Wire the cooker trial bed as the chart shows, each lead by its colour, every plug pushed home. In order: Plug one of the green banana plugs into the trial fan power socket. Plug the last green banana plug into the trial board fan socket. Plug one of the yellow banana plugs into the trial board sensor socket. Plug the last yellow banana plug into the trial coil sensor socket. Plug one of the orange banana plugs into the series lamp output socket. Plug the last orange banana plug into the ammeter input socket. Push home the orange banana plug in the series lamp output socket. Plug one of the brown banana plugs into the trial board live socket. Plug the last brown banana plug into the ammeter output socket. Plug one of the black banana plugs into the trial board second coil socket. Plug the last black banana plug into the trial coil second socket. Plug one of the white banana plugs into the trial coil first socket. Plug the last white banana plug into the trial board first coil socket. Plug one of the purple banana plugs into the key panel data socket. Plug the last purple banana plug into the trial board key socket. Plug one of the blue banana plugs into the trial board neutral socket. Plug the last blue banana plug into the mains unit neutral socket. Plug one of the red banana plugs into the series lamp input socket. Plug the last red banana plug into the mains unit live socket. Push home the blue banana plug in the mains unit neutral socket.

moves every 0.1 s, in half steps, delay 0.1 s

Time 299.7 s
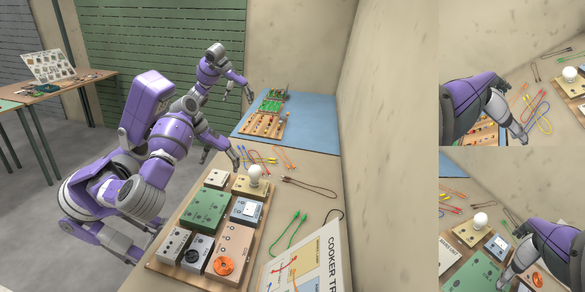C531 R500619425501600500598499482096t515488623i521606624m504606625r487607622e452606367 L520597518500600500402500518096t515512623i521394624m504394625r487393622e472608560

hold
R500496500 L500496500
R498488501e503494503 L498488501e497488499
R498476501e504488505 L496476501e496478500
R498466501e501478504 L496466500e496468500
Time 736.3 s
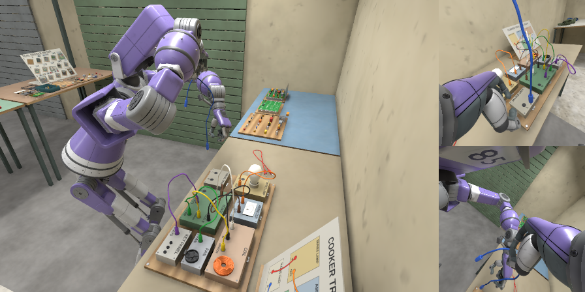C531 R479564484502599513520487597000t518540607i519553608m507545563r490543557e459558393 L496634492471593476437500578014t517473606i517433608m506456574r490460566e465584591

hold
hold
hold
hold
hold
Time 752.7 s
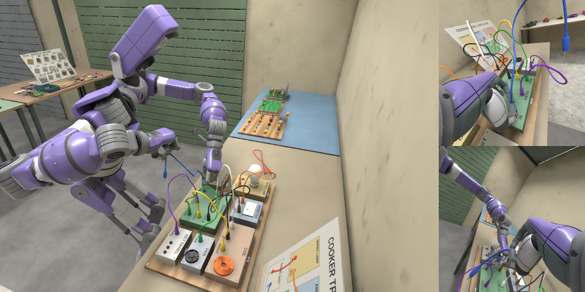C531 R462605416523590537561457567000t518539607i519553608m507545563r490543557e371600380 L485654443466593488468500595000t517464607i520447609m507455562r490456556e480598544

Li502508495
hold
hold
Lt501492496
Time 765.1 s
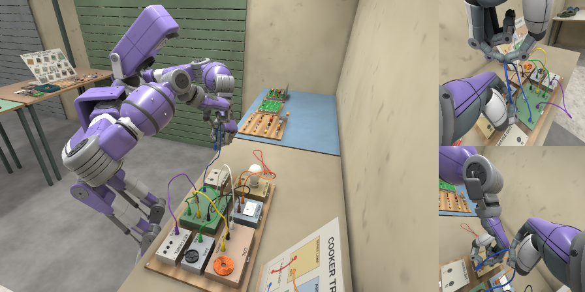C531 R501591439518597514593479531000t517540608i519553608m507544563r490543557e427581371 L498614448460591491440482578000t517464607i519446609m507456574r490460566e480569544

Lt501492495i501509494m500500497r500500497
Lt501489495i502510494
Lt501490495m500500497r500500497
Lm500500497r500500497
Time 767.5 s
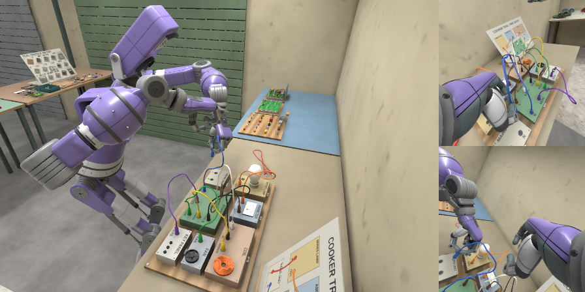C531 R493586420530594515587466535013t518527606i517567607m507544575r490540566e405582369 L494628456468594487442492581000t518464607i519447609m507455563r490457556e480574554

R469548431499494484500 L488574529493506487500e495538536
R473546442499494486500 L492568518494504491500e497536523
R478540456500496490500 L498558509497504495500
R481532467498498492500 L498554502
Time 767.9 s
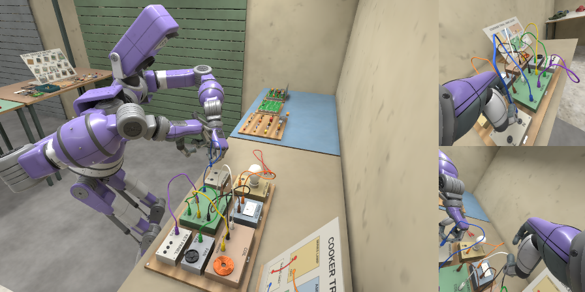C531 R487596406541590517581456538013t518527606i517567607m507544575r490540566e382588374 L492644461475595483445500583000t518464607i519447609m507455563r490457556e479582562

R490518484 L500546500
R497506495 L500538500
L502524502
hold
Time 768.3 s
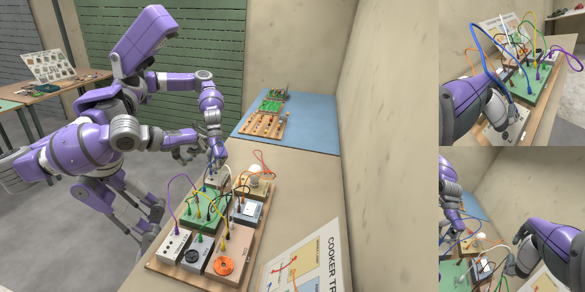C531 R485600403543589516580454539013t518527606i517567607m507544575r490540566e376591376 L492654462475595484445500584000t518464607i519447609m507455563r490457556e479589562

hold
hold
hold
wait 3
L500500500499500496500
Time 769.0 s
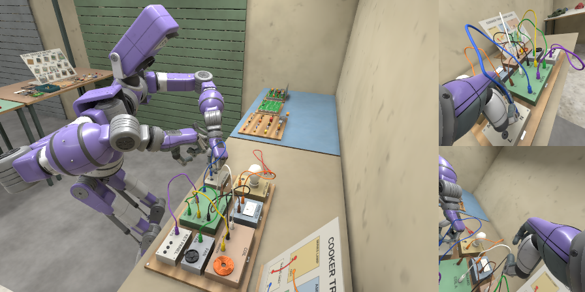C531 R485600403543589516580454539013t518527606i517567607m507544575r490540566e376591376 L493654462475595484445500584000t518464607i519447609m507455563r490457556e479589562

L500502500497500495500
L500502500494498493500
L500502500496500493500
L500504498
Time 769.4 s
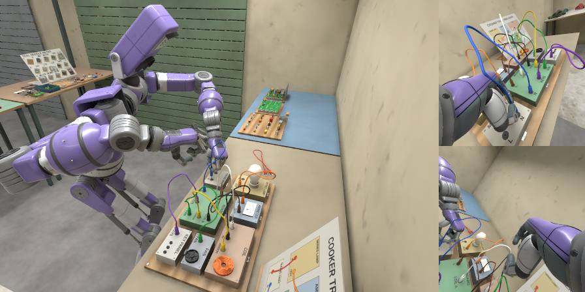C531 R485600403543589516580454539013t518527606i517567607m507544575r490540566e376591376 L493654462479596481445504583000t518464607i519447609m507455563r490457556e479590563

L500506500
L500506500
L500506500
L500508500e502500498
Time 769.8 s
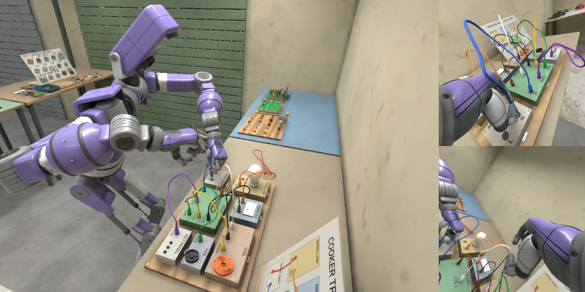C531 R485600403543589516580454539013t518527606i517567607m507544575r490540566e376591376 L493655461481596481445505584000t518464607i519447609m507455563r490457556e479591563

L500506500e500496502
L500502500
hold
hold
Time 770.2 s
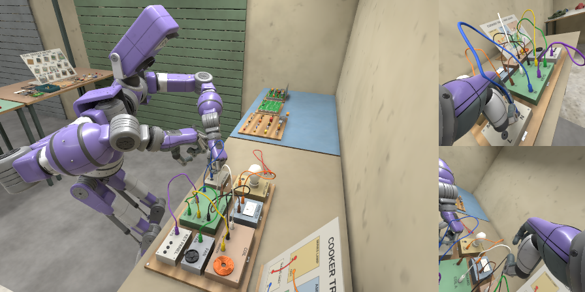C531 R485599403543589516580454539013t518527606i517567607m507544575r490540566e376591376 L493656461481596481445505584000t518464607i519448609m507455563r490457556e479591563

L500508500
L500516500
L498522500
L496522501
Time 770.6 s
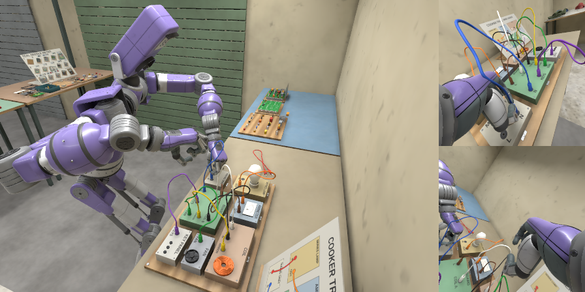C531 R485600403543589516580454539013t518527606i517567607m507544575r490540566e376591376 L493658461481596481445506584000t518464606i519447609m507455563r490457556e479592562

L495524503
L495528503
L493530504
L491534504
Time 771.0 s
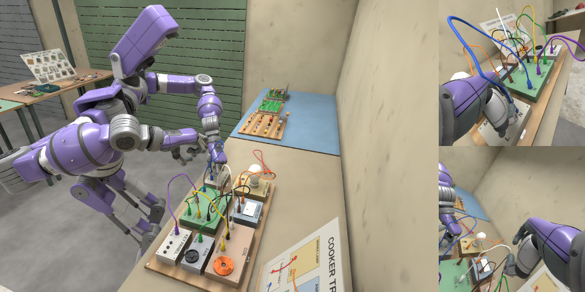C531 R485599403543589516580454539013t518527606i517567607m507544575r490540566e376591376 L493660462481596480445506584000t518464605i519447608m507455563r490457556e478594563

L493534504
R502500500
hold
L493530504
L494520501
L496508501
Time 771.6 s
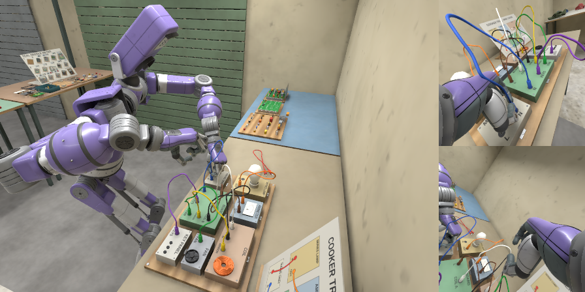C531 R484599403543589516580454539013t518527606i517567607m507544575r490540566e376591376 L493660462481596480445507584000t518464604i519446607m507455563r490457556e478594563

L498500500
L498494498e502490498
L498494498e502490498
hold
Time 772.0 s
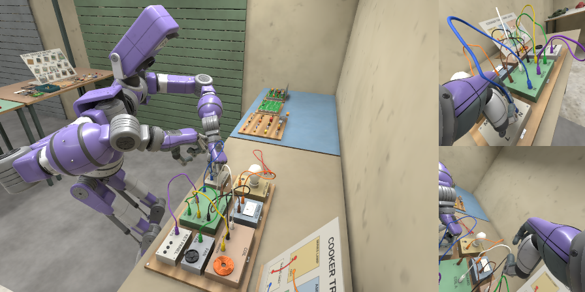C531 R485600403543589516580454539013t518527606i517567607m507544575r490540566e376591376 L493659462481596481445505584000t517464606i519447609m507455563r490457556e479593562

hold
hold
hold
hold
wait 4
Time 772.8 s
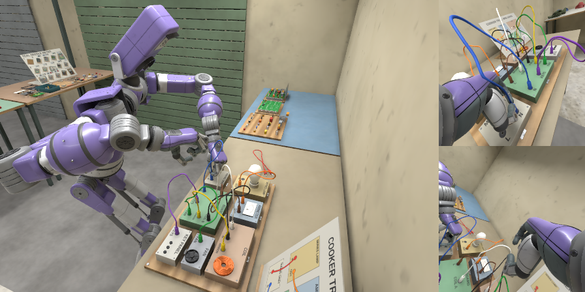C531 R485599403543589516580454539013t518527606i517567607m507544575r490540566e376591376 L493659462481596481445505584000t517464606i519447609m507455563r490457556e479593562

hold
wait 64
L498506500
L498512500
L496516501
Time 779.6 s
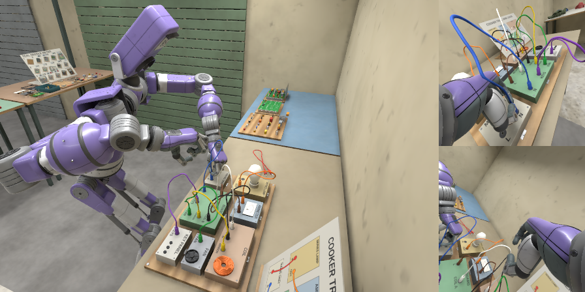C531 R485599403543589516580454539013t518527606i517567607m507544575r490540566e376591376 L493659462481596481445506584000t517464606i519447609m507455563r490457556e479593562

L496518501
L496516501
L496514501
L496508501
L498502500
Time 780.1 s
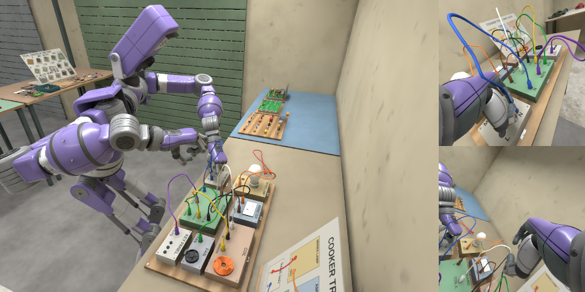C531 R485599403543589516580454539013t518527606i517567607m507544575r490540566e376591376 L493660462481596481445506584000t517464605i519447608m507455563r490457556e479593562

L498500500
hold
hold
Rt500505500i500496501 Lt501491496i502509494r500500501
L498502498t501499500i501500497m500501504r500501504
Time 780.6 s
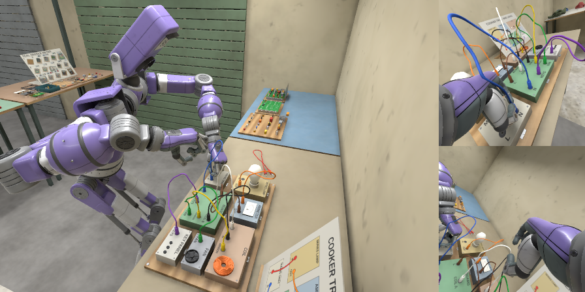C531 R485599403543589516580454539013t518527606i517567607m507544575r490540566e376591376 L493660462481596481445505584000t517464606i519447609m507455563r490457556e479593562

Ri501495500 Lt500506501i499490499m499501509r500502508
Rt500501499i500498499m500500499 Lt500510502i498486499r500501507
Rt500498500i500498500m499500500 L500502500t500511503i498487501m500500506r500501506
Rt500498500i500498500 Lt500506500i499494500
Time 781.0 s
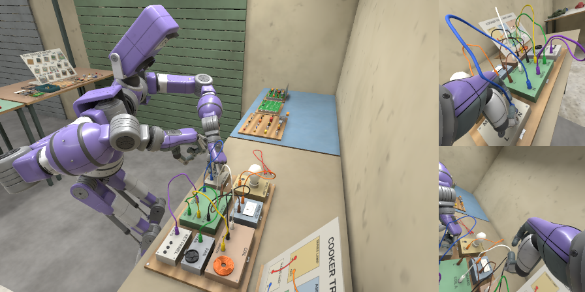C531 R485599403543589516580454539007t518531606i518562608m506544574r490540566e376591376 L493660461480596481446505584012t517472608i517434608m506456572r490459564e479593562

Rt500502499i501495498m500500498r500500499 Lm500500502r500501502
Rt500501500i500499500m500499500r500500501 Lt500499499
R507496505496500501500t500501500i500501500
R519490514489502504500t500500501m500500501r500500501 L500498500
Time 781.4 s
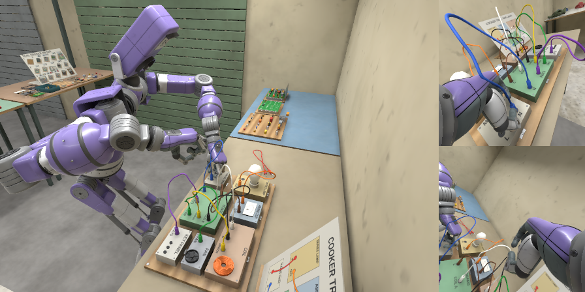C531 R485599403543589516580455539004t518532606i518560607m506543574r490540566e376591376 L493660462480596481445505584014t517474607i517433607m506457574r490460566e479593562

R535480531484504510500 L507494505
R553470546480504511500 L519486512
R568464559480504511500 L523476522
R574470568481506508500 L515470532
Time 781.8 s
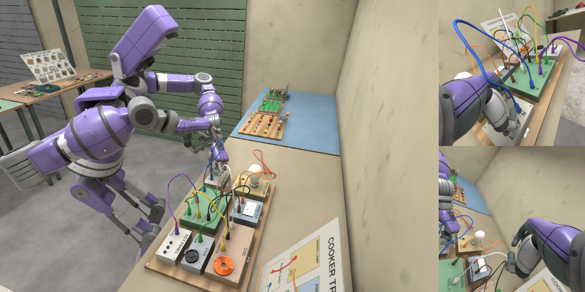C531 R494594410537593503584466543005t518532607i518561608m506544574r490540566e389584371 L495658463481596481445505584014t517473607i517433607m506457574r490460566e478592563

R576478576483506508500 L506462540e490468537
R575486584485504507500 L498452549e484460548
R572498589487504505500 L496448556e477462556
R566508590487502505500 L495446560e472466559
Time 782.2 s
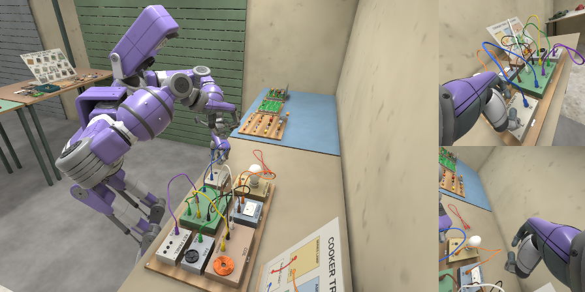C531 R512590428530595489587477543005t518532607i518561608m506544574r490540566e431582372 L496647474481596481445506584014t517473607i517433607m506457574r490460566e475583574

R563518591487502505500e624492555 L495442560500498500500e468466560
R559530592489502504500e612494562 L493442563e465470557
R552538591491502504500e598500565 L494440567498496502500e456472563
R550544591491502504500e589504569 L495434573499492504500
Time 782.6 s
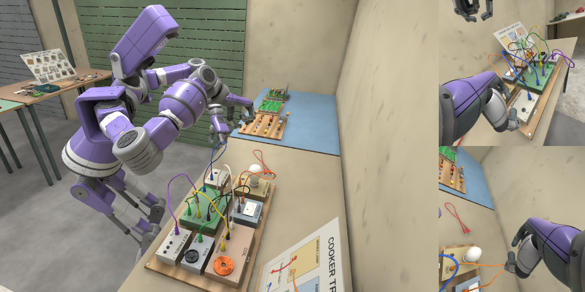C531 R523595445526595482589483543005t518532607i518561608m506544574r490540566e451581381 L495636486481596480444506583014t517473607i517433607m506457574r490460566e469578584

R546548590490502502500 L494432577499488506500
R541554587493502504500 L495434579499488506500
R537560584493502504500 L495434579499488504500
R535562585492502502500 L496432579499488504500
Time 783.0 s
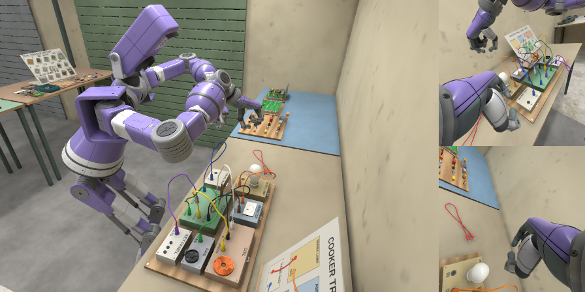C531 R534608467522594474590490542005t518532607i518561608m506544574r490540566e472583402 L494619505480595477436505577014t517473607i517433607m506457574r490460566e454573602

R532564583494500501500 L496434579499488506500
R530570583495500503500e539520577 L495430581499488506500e438486536
R527570580494502501500 L497432580499488504500
R525570578496502501500 L497432580499488504500
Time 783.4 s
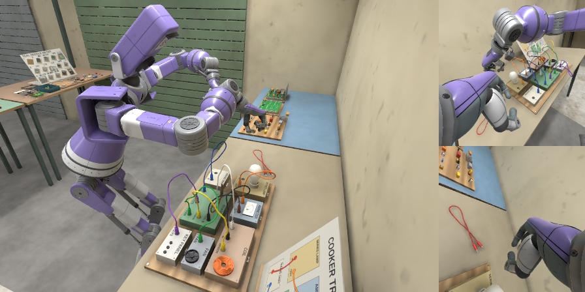C531 R540620482520593470591494542005t518532607i518561608m506544574r490540566e480587415 L493606520479594474430504571014t517473607i517433607m506457574r490460566e444571609

R523576579497500503500 L495434581499488506500
R523576577494500501500 L496436577499488506500
R520578575494500501500 L497440570501490504500
R518578574496500501500e506528585 L497450562501492504500
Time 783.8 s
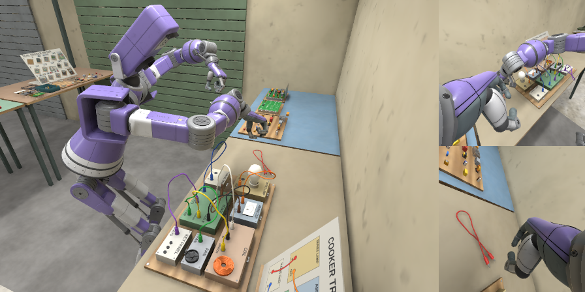C531 R546636499518592466591497541005t518532607i518561608m506544574r490540566e485594433 L492592537478593471423502564014t517473607i517433607m506457574r490460566e433571614

R517578570498500502500 L496460550499492504500e479494507
R516580566498502502500 L498466539498494502500e484490503
R512580555498500500500 L499478525500496502500
R508580539498500500500 L500492510
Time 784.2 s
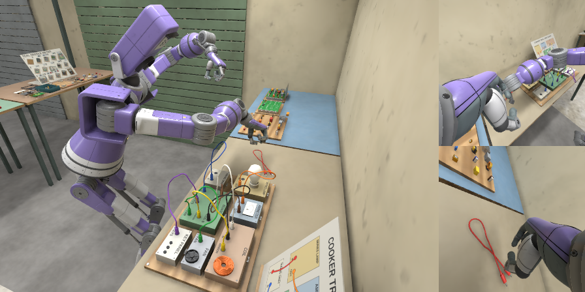C531 R549656515516592463592500540005t518532607i518561608m506544574r490540566e484602457 L492583548478593470420500560014t517473607i517433607m506457574r490460566e428569616

R506568519
R504554507
R500536502
R500516500 L500500500
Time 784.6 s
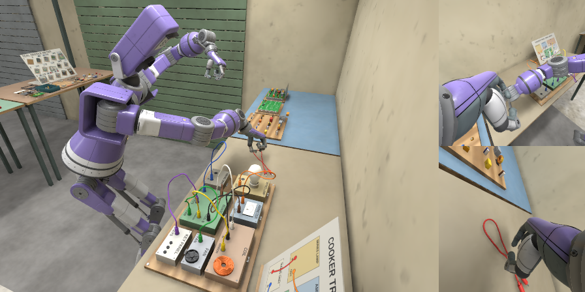C531 R550667518516591463592501540005t518532607i518561608m506544574r490540566e482607462 L492583548478593470420500560014t517473607i517433607m506457574r490460566e428569616

hold
hold
R503516497
R505532497
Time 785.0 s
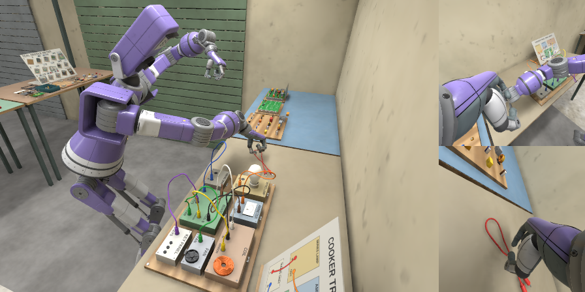C531 R550668518516591463592500540005t518532607i518561608m506544574r490540566e482609463 L492583548478593470420500560014t517473607i517433607m506457574r490460566e428569616

R504534499
R502528500
R500524500
R500520500
